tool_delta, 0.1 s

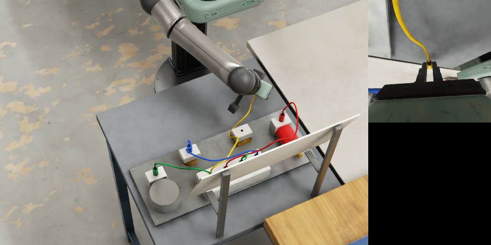R 234 1532 1174, 36 79 50, -82 1 57, 14. Camera 1566, 0 83 56, 100 0 0

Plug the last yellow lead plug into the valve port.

R492500476501513493486
